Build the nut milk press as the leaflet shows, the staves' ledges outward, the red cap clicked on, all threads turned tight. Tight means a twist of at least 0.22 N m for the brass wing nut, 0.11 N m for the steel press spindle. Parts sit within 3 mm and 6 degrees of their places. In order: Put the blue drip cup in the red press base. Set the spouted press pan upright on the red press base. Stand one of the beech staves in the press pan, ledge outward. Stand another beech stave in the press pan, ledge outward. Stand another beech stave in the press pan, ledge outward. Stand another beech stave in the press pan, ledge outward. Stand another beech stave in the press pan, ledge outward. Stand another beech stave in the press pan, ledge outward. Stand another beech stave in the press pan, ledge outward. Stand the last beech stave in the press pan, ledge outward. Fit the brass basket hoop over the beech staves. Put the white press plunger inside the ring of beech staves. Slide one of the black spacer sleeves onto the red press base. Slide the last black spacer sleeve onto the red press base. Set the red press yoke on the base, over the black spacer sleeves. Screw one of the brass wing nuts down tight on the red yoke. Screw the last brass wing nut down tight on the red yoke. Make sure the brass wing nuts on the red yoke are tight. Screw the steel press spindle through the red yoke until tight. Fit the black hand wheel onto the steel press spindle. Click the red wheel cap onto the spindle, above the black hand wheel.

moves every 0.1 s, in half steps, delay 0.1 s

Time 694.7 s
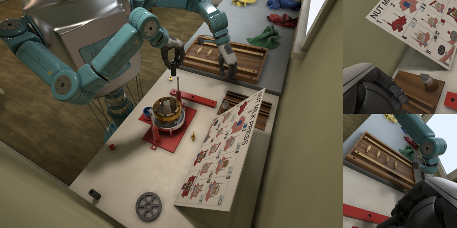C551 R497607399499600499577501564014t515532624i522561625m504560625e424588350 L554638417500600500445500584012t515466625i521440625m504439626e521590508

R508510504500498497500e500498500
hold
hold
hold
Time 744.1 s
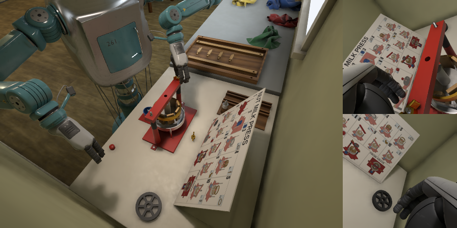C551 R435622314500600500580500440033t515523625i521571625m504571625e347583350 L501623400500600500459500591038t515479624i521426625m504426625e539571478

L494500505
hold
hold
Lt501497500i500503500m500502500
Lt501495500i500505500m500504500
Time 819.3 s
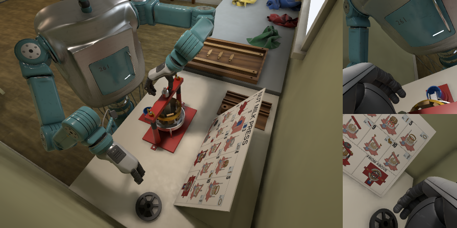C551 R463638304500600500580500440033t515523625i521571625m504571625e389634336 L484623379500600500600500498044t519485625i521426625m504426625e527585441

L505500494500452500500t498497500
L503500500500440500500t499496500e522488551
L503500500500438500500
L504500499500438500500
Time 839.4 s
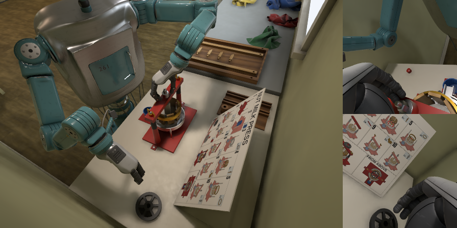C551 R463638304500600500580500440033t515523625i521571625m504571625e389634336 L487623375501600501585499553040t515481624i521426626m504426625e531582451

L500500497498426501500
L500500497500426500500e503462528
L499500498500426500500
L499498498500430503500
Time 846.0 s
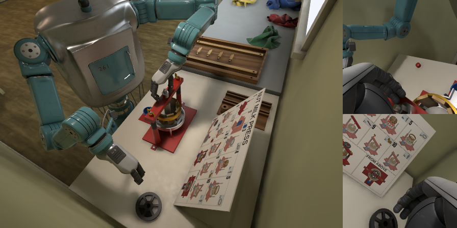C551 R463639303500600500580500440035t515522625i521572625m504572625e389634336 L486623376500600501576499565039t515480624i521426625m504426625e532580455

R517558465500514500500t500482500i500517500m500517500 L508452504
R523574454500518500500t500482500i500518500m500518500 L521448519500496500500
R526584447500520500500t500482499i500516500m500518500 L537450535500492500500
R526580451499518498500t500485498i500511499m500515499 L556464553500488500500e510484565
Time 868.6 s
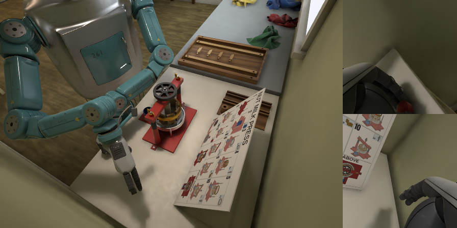C551 R463638304500600500540500408096t515488623i521605624m504606625e382609331 L424672346500600500545500589015t515469624i522439625m504439626e482616423

L501496502
L504486502
L510464503
L517442507
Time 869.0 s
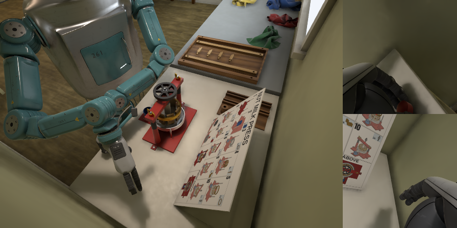C551 R463638304500600500540500408096t515488623i521605624m504606625e382609331 L425670346500600500545500589015t515469624i522439625m504439626e483616423

L525416511e550454494
L533398515e560434491
L538390519e559434497
L540384521e553440501
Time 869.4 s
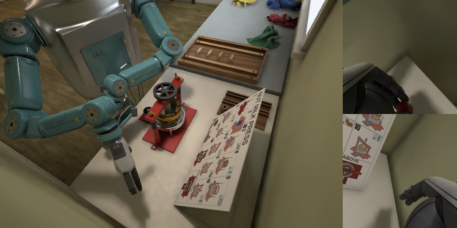C551 R463638304500600500540500408096t515488623i521605624m504606625e382609331 L431651349500600499545501589015t515469624i522439625m504439626e492607422

L541382520e548440505
L544384520
L545386522
L548392525
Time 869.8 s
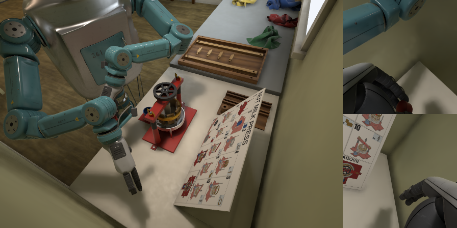C551 R463638304500600500540500408096t515488623i521605624m504606625e382609331 L440627354500600499545501589015t515469624i522439625m504439626e503595423

L558412529
L572434534
L589460542e551494557
L601482548
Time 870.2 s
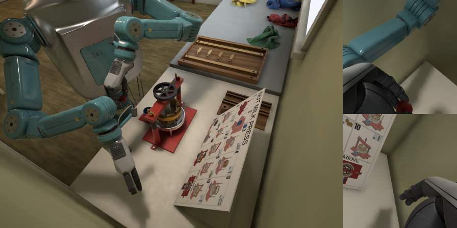C551 R463638304500600500540500408096t515488623i521605624m504606625e382609331 L453609360500600499545501589015t515469624i522439625m504439626e512586429

L607500553
L607508553t500486496m500507497
L596514547
L580518539
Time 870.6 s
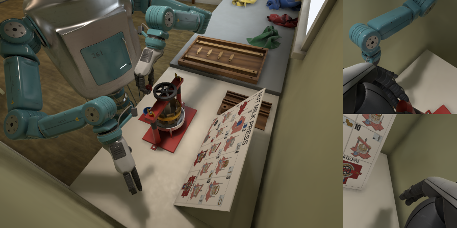C551 R463638304500600500540500408096t515488623i521605624m504606625e382609331 L476609371500600499545501589015t515469624i522439625m504439625e523588447

L556518526
L536514516
L516506505
hold
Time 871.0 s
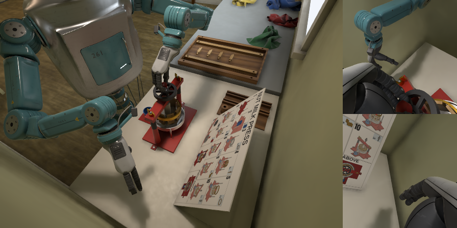C551 R463638304500600500540500408096t515488623i521605624m504606625e382609331 L487613377500600500546500589015t514469624i522439625m504439625e527590458

L500502500
hold
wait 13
L500502500497500500500
L498504501494500499500
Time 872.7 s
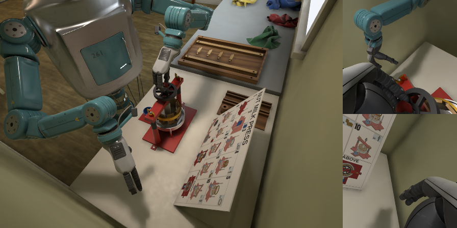C551 R463638304500600500540500408096t515488623i521605624m504606625e382609331 L487613377500600500545500589015t514469624i522439625m504439625e527590458

L500506503
L501506502
L500510500
L499512498
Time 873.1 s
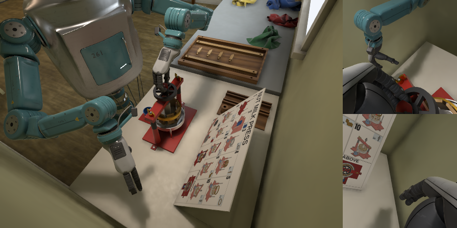C551 R463638304500600500540500408096t515488623i521605624m504606625e382609331 L487614377500600497545502589015t514469624i522439625m504439625e527591460

L500512500
L500512500
L500510500
hold
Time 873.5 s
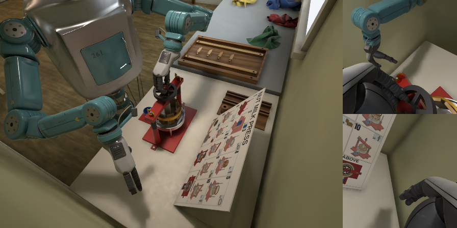C551 R463638304500600500540500408096t515488623i521605624m504606625e382609331 L487616377500600497545502589014t514469624i522440625m504439625e527592460

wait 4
L500500500500500500500
hold
hold
hold
Lt501491497i499506498m501505498
Lt500498500i500501500m500501500
Lt500501500i500499500m500499500
Lt500501500i500498500m500498500
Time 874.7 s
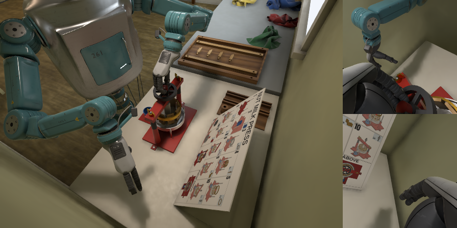C551 R463638304500600500540500408096t515488623i521605624m504606625e382609331 L487616377500600497545503589016t514470625i522439625m504439625e527592461

Lt500501500i500498500m500498500
Lt500502500i500497500m500497500
Lt500506500i500493500m500492500
Li500492500m500491500
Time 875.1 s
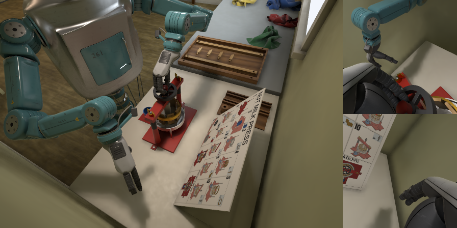C551 R463638304500600500540500408096t515488623i521605624m504606625e382609331 L487616377500600497545503589020t514472625i522437625m504437625e527592461

Lt501503499i499495500m501492500
Lm501498500
Lt501500500m500501500
hold
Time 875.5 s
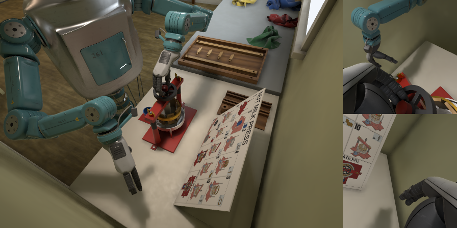C551 R463638304500600500540500408096t515488623i521605624m504606625e382609331 L487616377500600497545503589032t515476624i521430625m504429625e527592461

Lm500501500
L500504500
L500502500
L501490502503500500500
L503478500
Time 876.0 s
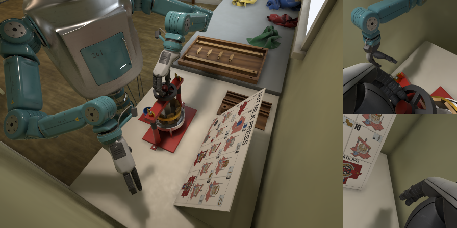C551 R463638304500600500540500408096t515488623i521605624m504606625e382609331 L487616377500600498545502589032t515476625i521430625m504430625e527592460

L503472500503500500500
L500478500503500500500
L500488500503500500500
hold
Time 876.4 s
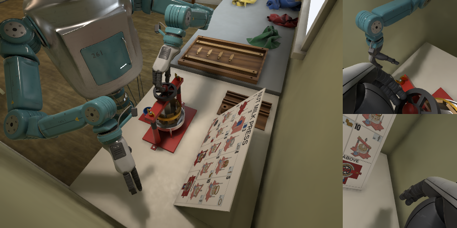C551 R463638304500600500540500408096t515488623i521605624m504606625e382609331 L487611377500600499545501589032t515476625i521430625m504430625e527590459

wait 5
L501502502
hold
L500500500
hold
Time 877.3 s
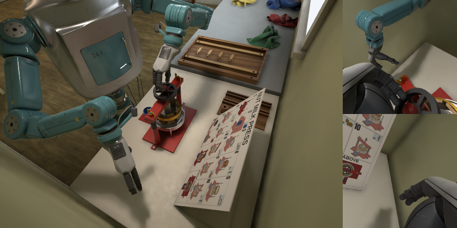C551 R463638304500600500540500408096t515488623i521605624m504606625e382609331 L487611377500600500545500589032t515476625i521430625m504430625e527589459

Lt500499500
Lt500495500i500504500m500504500
Lt500495500
Lt500495500i500504500m500505500
Lt500495500i500504500m500505500
Lt500496500i500504500m500505500
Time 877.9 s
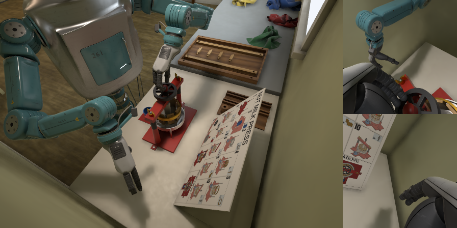C551 R463638304500600500540500408096t515488623i521605624m504606625e382609331 L487611377500600500545500589023t515472625i521434625m504434625e527589459

Lt500496500i500504500m500505500
Lt500495500i500504500m500505500
Lt500495500i500504500m500505500
Lt500495500i500504500m500505500
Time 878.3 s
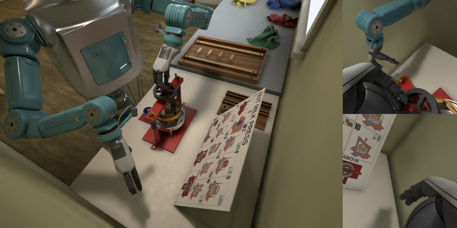C551 R463638304500600500540500408096t515488623i521605624m504606625e382609331 L487611377500600500545500589013t515467625i521438625m504440625e527589459

Lt500495500i500504500m500505500
Lt500495500i500504500m500505500
Lt500495500i500504500m500505500
Li500505500m500505499
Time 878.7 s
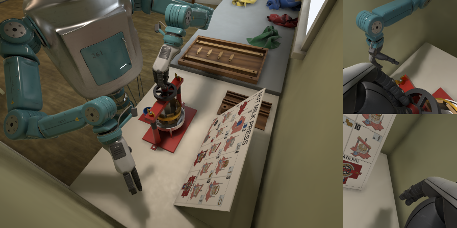C551 R463638304500600500540500408096t515488623i521605624m504606625e382609331 L487611377500600500545500589002t516461625i521443625m504445626e527589459

Li500505500
Lt500498499i500501499m500502499
Lt500493497i500503498m500502499
Lt500492497i500504498m500502499
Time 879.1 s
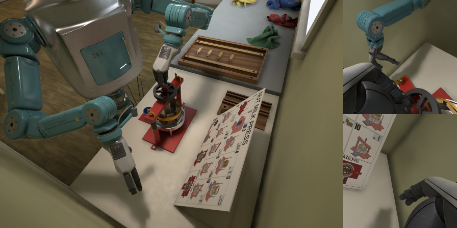C551 R463638304500600500540500408096t515488623i521605624m504606625e382609331 L487611377500600500545500589000t516458625i521446625m504449625e527589459

Lt500496499i500502499m500501500
hold
hold
hold
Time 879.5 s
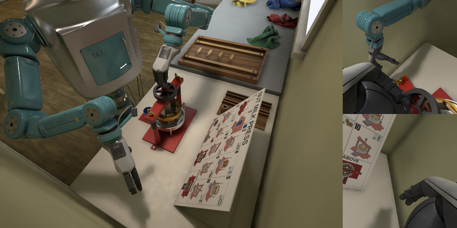C551 R463638304500600500540500408096t515488623i521605624m504606625e382609331 L487611377500600500545500589000t515457624i521446625m504450625e527589459

hold
L500504500
L500506500
L501512502
L501520502t500494498i499504499m500501500
L501528502
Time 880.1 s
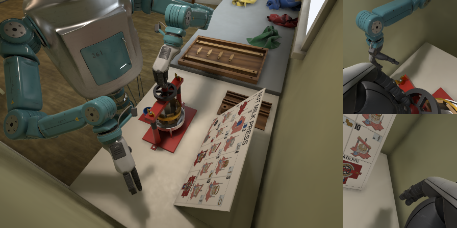C551 R462638304500600500540500408096t515488623i521605624m504606625e382609331 L487612377500600499545501589000t515457624i521446625m504450624e527590459

L500534500
L501536502
hold
L503536500
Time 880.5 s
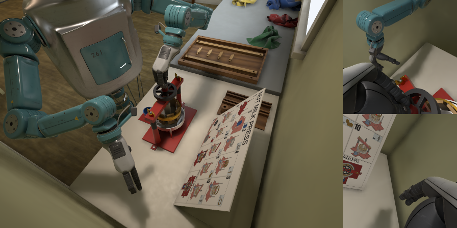C551 R462637305500600499540500408096t515488623i521605624m504606625e382609331 L487612377500600498545502589000t515457624i521446625m504451624e527590459

hold
hold
L503526500
L503516500
L503508500
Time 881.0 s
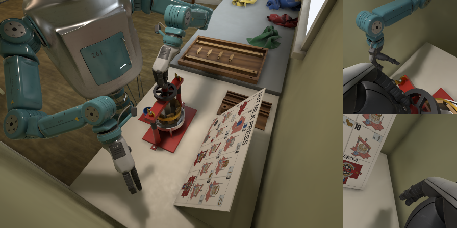C551 R462638304500600500540500408096t515488623i521605624m504606625e382609331 L487612377500600499545501589000t515457624i521446625m504451624e527590459

L501500502t501494498
Lt501500500i500499500m500495501
Lt500513500i501490500m500486501
Lt500520500i500484500m500482501
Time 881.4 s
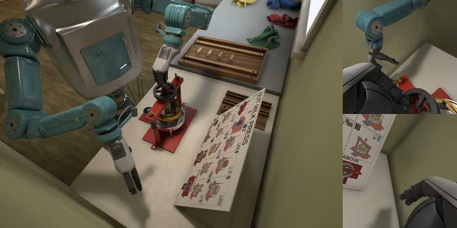C551 R463638304500600500540500408096t515488623i521605624m504606625e382609331 L487612377500600500545500589000t515457624i521445625m504448625e527590459

L502500499t500519500i500485500m500485500
Lm500488500
Lm500494500
Lm500497500
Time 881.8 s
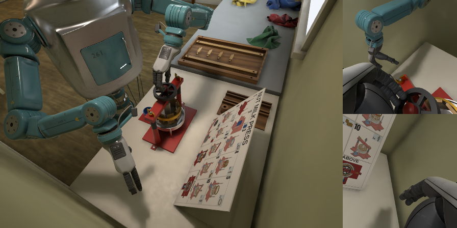C551 R463637304500600500540500408096t515488623i521605624m504606625e382609331 L487612377500600500545500589032t515477624i521429625m504430625e527590459

hold
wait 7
L500502500
L498508501
L497516500497500500500
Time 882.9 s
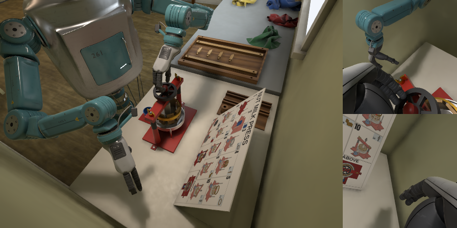C551 R463638304500600500540500408096t515488623i521605624m504606625e382609331 L487612377500600500545500589034t515478624i521429625m504428625e527590459

L499520498
L499518498496500498500
L498512501
hold
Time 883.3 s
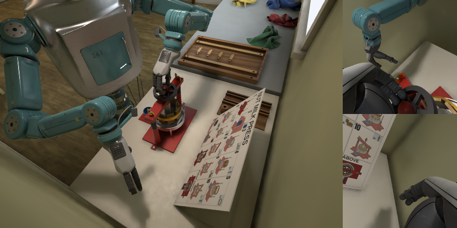C551 R463638304500600500540500408096t515488623i521605624m504606625e382609331 L487616377501600497545502589034t515478624i521429625m504428625e527592460

hold
Lt500497500i500502500m500502500
Lt500491500i500508500m500508500
Lt500488500i500512500m500511500
Lt500492500i500508500m500508500
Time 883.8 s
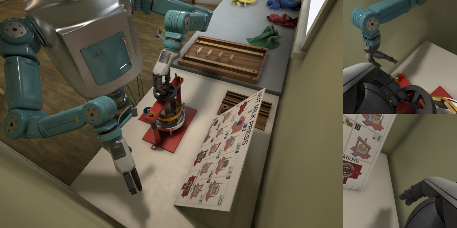C551 R463638304500600500540500408096t515488623i521605624m504606625e382609331 L487616377501600497545502589024t515473624i521433625m504433625e527592460

Lt500497499i500502499m500500499
Lt501494498i500503498m500500499
Lt501491497i500505498m500501499
hold
Lt500491497i500506498m500503499
Lt500492498
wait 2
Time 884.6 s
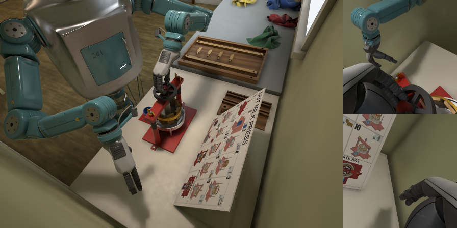C551 R463638304500600500540500408096t515488623i521605624m504606625e382609331 L487616377501600497545502589017t515469624i522437625m504436625e527592460

hold
L499498498
L499496498
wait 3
L499496498
L499492498
hold
L500492500t501490497i499505499
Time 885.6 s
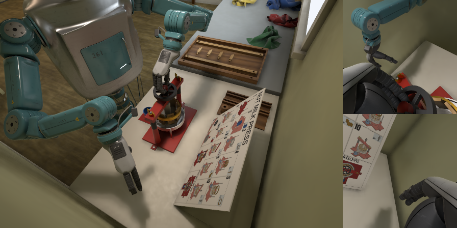C551 R463638304500600500540500408096t515488623i521605624m504606625e382609331 L487615377501600498545502589017t515469624i522437625m504436625e527592460

hold
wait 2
L500500500
hold
hold
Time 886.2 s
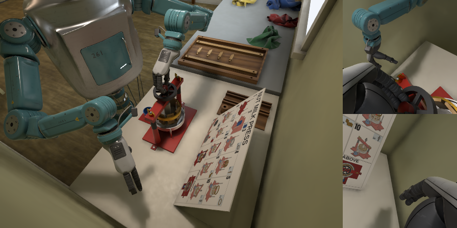C551 R463638304500600500540500408096t515488623i521605624m504606625e382609331 L487615377501600497545502589017t515469624i521437625m504436625e527592460

hold
L500500500
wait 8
Lt500495499i500503499m500502500
Lt500501500i500501500m500501500
Li500499500m500499500
Lt500501500i500498500m500498500
Lt500502500i500497500m500497500
Lt500503500i500497500m500497500
Lt500507500i500494500m500494500
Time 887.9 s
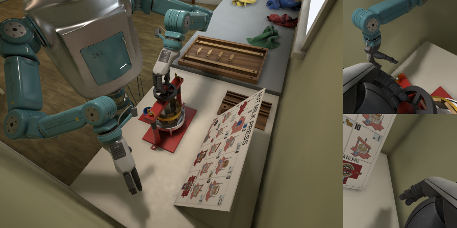C551 R463638304500600500540500408096t515488623i521605624m504606625e382609331 L487615377501600497545502589022t515472624i521434625m503434625e527592460

hold
Li500496500
hold
hold
Lm501500500
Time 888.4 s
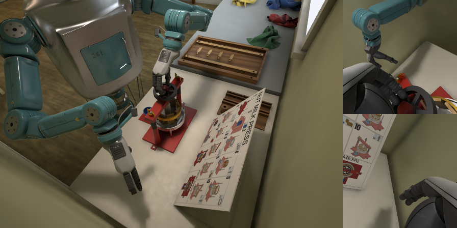C551 R463638304500600500540500408096t515488623i521605624m504606625e382609331 L487615377501600497545502589034t515478624i521429625m504428625e527592460

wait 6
L500488500
L503474500
L513464511
L526462523
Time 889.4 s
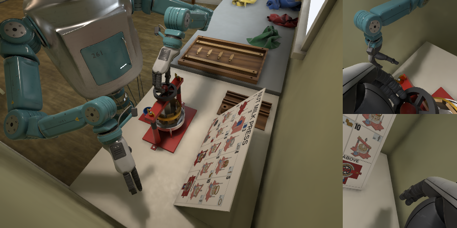C551 R463638304500600500540500408096t515488623i521605624m504606625e382609331 L487613377501600497545502589035t515478624i521429625m504428625e527591460

L546466543
L566474561501500502500
L581486575
L589496582
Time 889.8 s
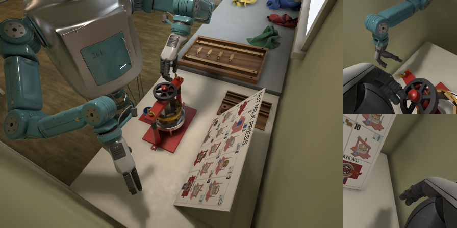C551 R463638304500600500540500408096t515488623i521605624m504606625e382609331 L496606385501600497545502589035t515478624i521429625m504428625e529587469

L591500585503500500500
L591504585
L588514584
L587526583
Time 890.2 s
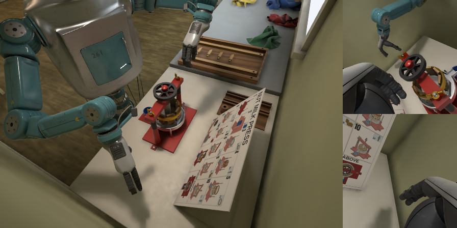C551 R463638304500600500540500408096t515488623i521605624m504606625e382609331 L515605403500600498545502589035t515478624i521429625m504428625e529585490

L583542578502498499500e481484573
L580552573
L570552566503500500500
L559546554
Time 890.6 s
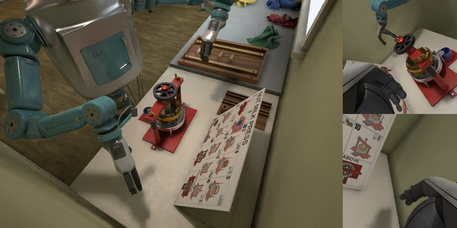C551 R463638304500600500540500408096t515488623i521605624m504606625e382609331 L533613420500600498544502590035t515478624i521429625m504428625e525583506

L543534538502500499500
L526522523
L511510512
L502504503
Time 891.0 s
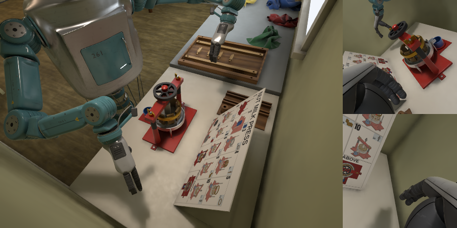C551 R463638304500600500540500408096t515488623i521605624m504606625e382609331 L543621429500600499545501589035t515478624i521429625m504428625e523582511

hold
hold
hold
hold
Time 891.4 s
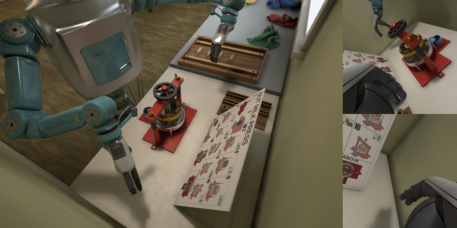C551 R463638304500600500540500408096t515488623i521605624m504606625e382609331 L543621429500600499545501589035t515478624i521429625m504428625e523582511

hold
hold
hold
hold
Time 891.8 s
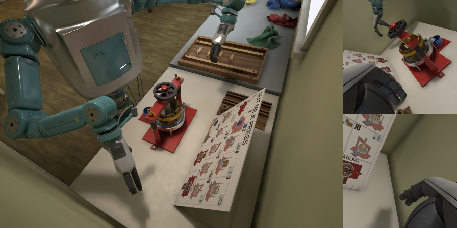C551 R463638304500600500540500408096t515488623i521605624m504606625e382609331 L543621429500600499545501589035t515478624i521429625m504428625e523582511

hold
hold
hold
hold
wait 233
done
